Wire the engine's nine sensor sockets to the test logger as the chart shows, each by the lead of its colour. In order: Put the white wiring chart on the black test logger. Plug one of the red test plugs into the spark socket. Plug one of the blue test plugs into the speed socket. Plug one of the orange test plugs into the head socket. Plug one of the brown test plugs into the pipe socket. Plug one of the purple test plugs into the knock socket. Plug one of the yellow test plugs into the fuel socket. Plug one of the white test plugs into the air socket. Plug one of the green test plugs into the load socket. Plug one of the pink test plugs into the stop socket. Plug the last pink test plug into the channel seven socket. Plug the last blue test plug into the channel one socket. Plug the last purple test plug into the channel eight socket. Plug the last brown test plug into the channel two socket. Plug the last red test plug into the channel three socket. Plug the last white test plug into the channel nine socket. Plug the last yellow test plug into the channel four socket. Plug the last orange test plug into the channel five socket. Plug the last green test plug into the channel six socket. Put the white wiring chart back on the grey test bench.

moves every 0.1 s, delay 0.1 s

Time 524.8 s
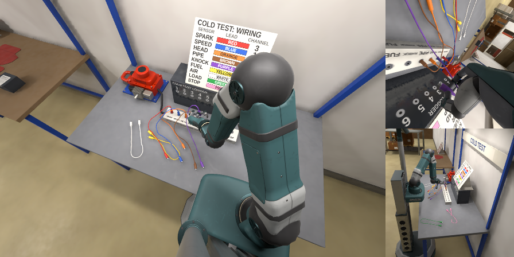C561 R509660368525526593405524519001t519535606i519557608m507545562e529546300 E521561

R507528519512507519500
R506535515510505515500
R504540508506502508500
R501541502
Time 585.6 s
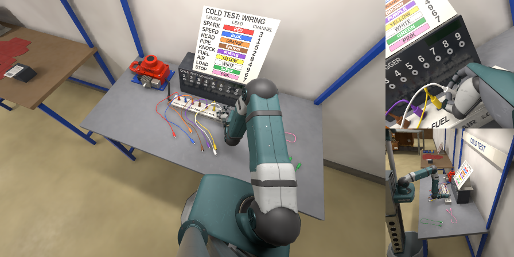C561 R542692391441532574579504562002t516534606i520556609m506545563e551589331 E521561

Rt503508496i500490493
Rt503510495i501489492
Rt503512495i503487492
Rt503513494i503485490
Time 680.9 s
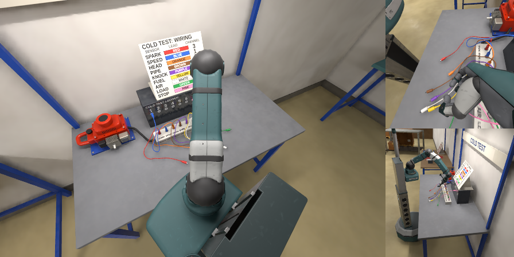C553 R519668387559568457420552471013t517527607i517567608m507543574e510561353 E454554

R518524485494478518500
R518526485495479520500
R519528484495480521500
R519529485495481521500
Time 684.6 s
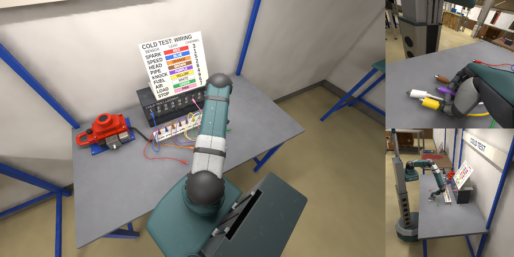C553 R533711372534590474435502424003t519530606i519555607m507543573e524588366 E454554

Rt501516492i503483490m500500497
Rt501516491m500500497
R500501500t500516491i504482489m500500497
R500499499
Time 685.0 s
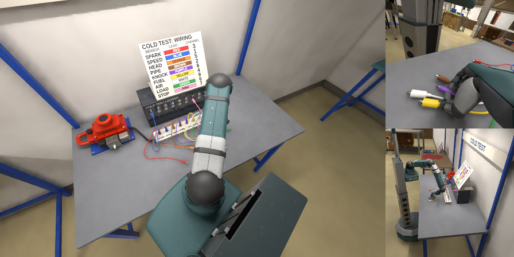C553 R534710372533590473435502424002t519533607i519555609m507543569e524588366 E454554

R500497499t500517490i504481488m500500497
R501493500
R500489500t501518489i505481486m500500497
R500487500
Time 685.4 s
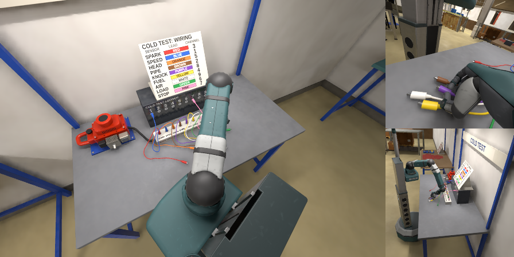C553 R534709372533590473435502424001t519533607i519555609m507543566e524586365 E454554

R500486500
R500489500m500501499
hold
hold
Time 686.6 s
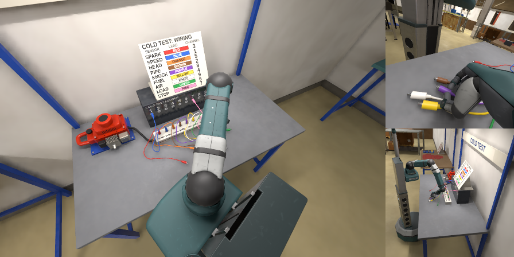C553 R534710372533590473435501424002t519533607i518555609m507544563e524587366 E454554

hold
hold
R500500500
hold
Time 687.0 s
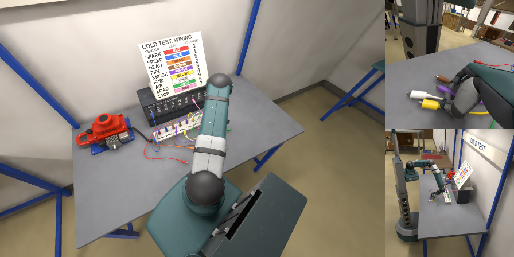C553 R534710372533590473435501424002t519533607i519555609m507544563e524588366 E454554

hold
hold
hold
R500501500t501516490i504483488
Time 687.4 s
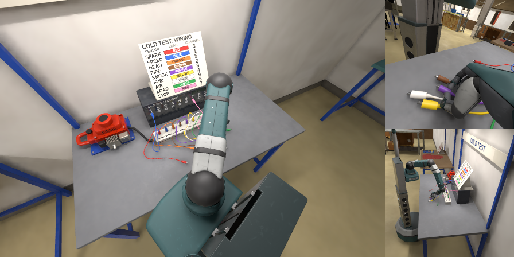C553 R534710372533590473435502424002t519533607i518555609m507544563e524587366 E454554

R500502500t500509496i502493494m500500504
R500503500t499500498i500506497m500499509
Rt498496500i499510498m499500508
R500502500t498495501i498510499m499500506
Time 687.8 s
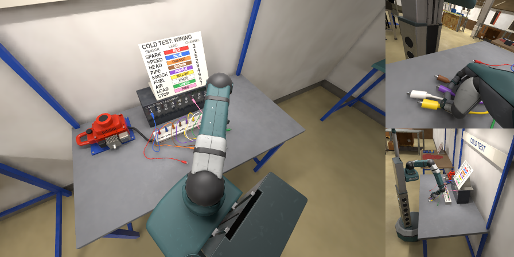C553 R534711372533590473435502424002t519533607i519556608m507544567e524588366 E454554

Rt498494502i498509501m500500504
Rt498495501m500500502
Rm500500502
hold
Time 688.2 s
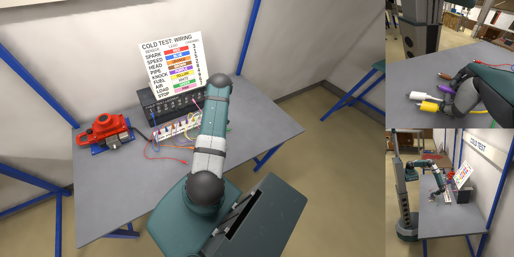C553 R534711372533590473435502424011t518529606i517567607m506544574e524588366 E454554

hold
Ri500499500
R502501501500501500500i500498500
R503501501i500497501
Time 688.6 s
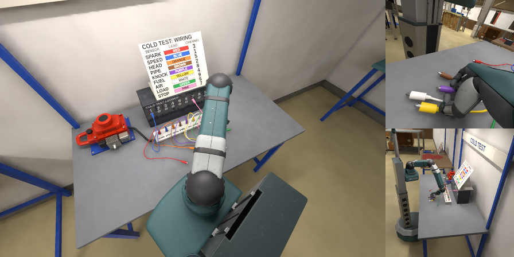C553 R534711372534590474435502424013t518528606i517568608m506544575e524588366 E454554

R504501501t498498501
Ri500497500
R502502500t499498501
hold
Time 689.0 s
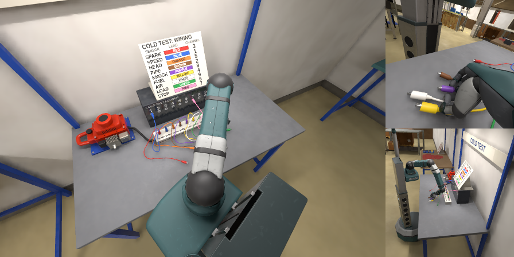C553 R534711372533591474434502425011t517528606i517566609m506544575e525588366 E454554

hold
Rt500498501i500500499
Rt501503501i501495500
R502501500499501500500t501503500
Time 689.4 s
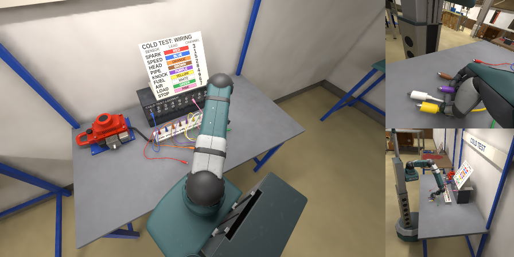C553 R534711372533591474434502425011t517528606i517565608m506544575e525588366 E454554

Rt501504500
Rt500503500i500495500
Rt500503500i500495500
Rt500499500i500499499
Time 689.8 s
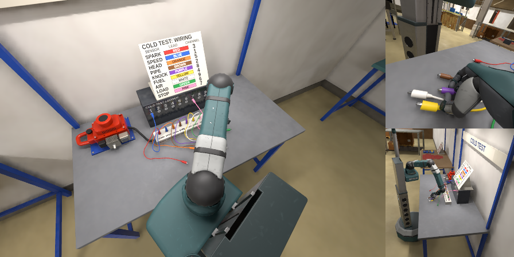C553 R535711372533590473434502425006t518531606i518560608m506544575e525588366 E454554

Rt501507497i502492496m500500498
Rt501514493i503487492m500500497
Rt501518491i503484490m500500497
R500501499t501517491i503485491m500500497
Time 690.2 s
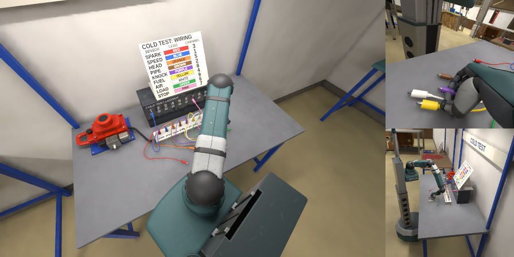C553 R535711372533590473434502425002t518533606i519556607m506544573e525588366 E454554

Rm500500497
Rt501517491m500500497
Ri503484490m500500497
R500500500
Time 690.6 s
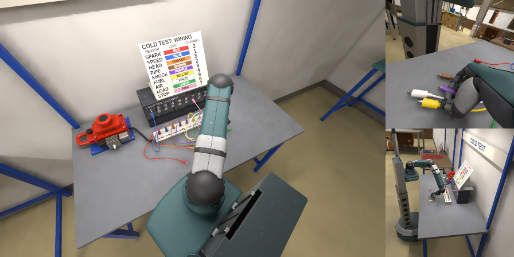C553 R535711372533590473434502425001t519534606i519556608m506544569e525588366 E454554

R500499500t501517490m500500497
R500497500
R500494500i503483490m500500497
R500490500
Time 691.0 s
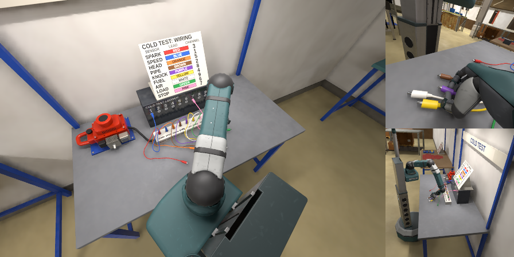C553 R535710372533590473434502425001t519534607i519557608m506544566e525588365 E454554

R500488500
R500487499m500501498
R500487499
R500492500
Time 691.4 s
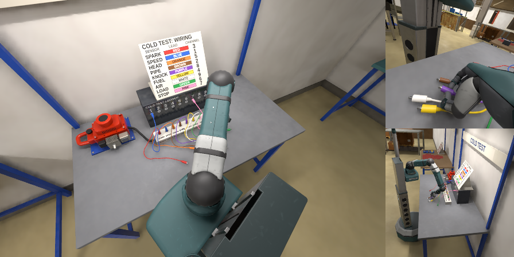C553 R535705372533590473434502425001t519534607i518556608m506544564e525584364 E454554

hold
hold
R500499500
R500491500
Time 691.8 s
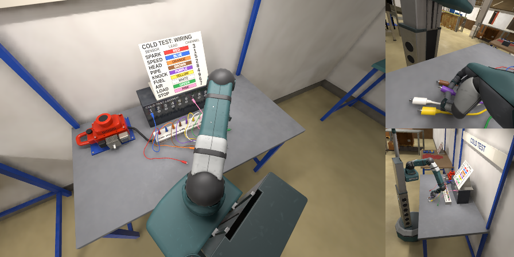C553 R535703372533590473434502425002t519534607i518556608m506545563e525582364 E454554

R500481500
R499470502501503497500
R499463506502507492500
R498462510503512487500
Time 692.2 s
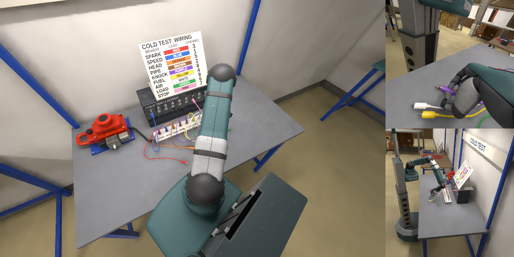C553 R535694373536589473432505427002t519534607i518556608m506545563e524576361 E454554

R497465514504517483500
R497469516505519482500
R497471516505520483500
R498473516506521484500
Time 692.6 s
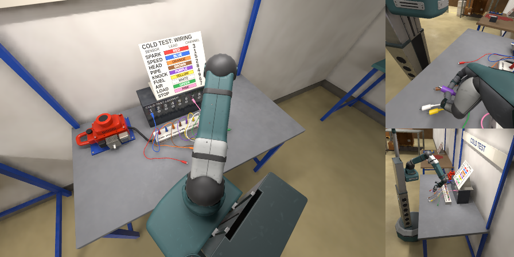C553 R534679379549581468420527447002t519534607i518556608m506545563e521565355 E454554

R498475516506522484500
R499477516506523485500
R499479516506523486500
R498482516506523487500
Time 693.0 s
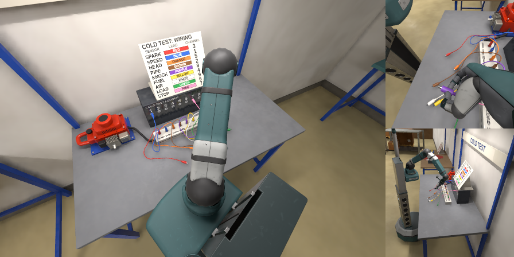C553 R533668385554572457416550478002t519534607i518556608m506545563e519559351 E454554

R498484516507524487500
R498486516507525488500
R499488516507525489500
R499491516507526490500
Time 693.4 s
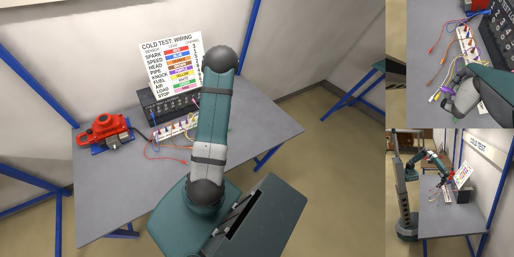C553 R532661392549567445426565513002t519534607i518556608m506545563e519556349 E454554

R499492516507527490500
R499493516507527491500
R499495516508527492500
R499497515508526493500
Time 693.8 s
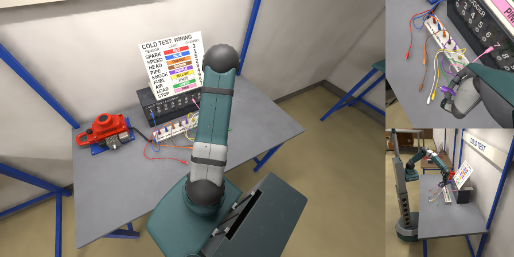C553 R531658398535568435448571546002t519534607i518556608m506545563e519555347 E454554

R498498514508527494500
R498499514508527494500
R499500514508528495500
R499500515508528496500
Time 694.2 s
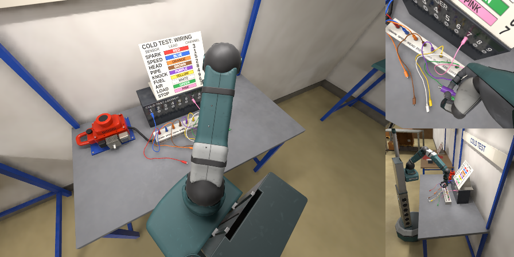C553 R529657405514573433478568570001t519534607i518556608m506545563e519553346 E454554

R499500514509528497500
R498501514509528498500
R498501514509528498500
R497502513509528499500
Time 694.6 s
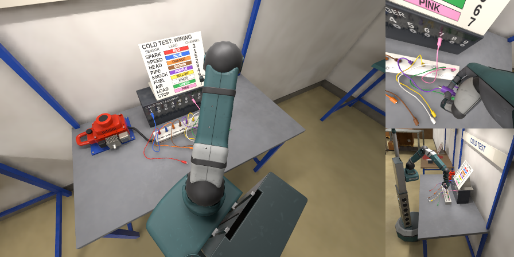C553 R528658411490581442513559580001t519534607i518556608m506545563e520552344 E454554

R497502513509528500500
R497503512509527501500
R497504512510526502500
R496505512510526503500
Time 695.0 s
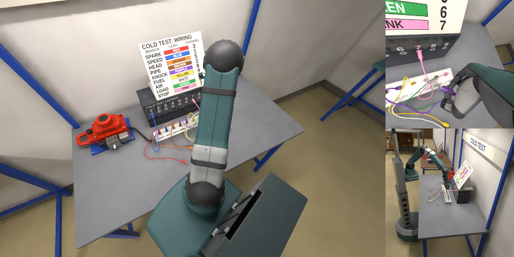C553 R526659417469587461545549575001t519534607i518556608m506545563e519550342 E454554

R496505512510526504500
R496506512509526505500
R495507512510526506500
R495508512510526507500
